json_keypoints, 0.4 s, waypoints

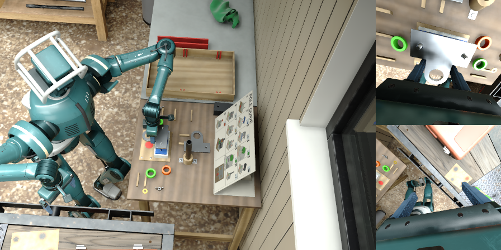R 342 -338 411, 0 0 -100, 0 -100 0, 110. L 347 206 104, 0 1 -100, 49 -87 -1, 60. Base. Camera 1015 -642 1871, -27 47 -84, 84 54 4
{"right": {"points": [341.7, -337.5, 531.1, 341.8, -272.5, 411.1, 341.7, -402.5, 411.1]}, "left": {"points": [347.3, 205.0, 224.0, 366.9, 171.0, 103.8, 327.6, 240.4, 104.2]}, "base": [0.0, 0.0, 0.000]}

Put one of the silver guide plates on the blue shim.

{"right": {"points": [341.7, -337.7, 531.3, 341.7, -272.7, 411.3, 341.7, -402.7, 411.3]}, "left": {"points": [347.2, 205.9, 188.0, 363.9, 176.7, 68.0, 330.5, 234.7, 67.9]}, "base": [-0.4, 0.1, 0.000]}
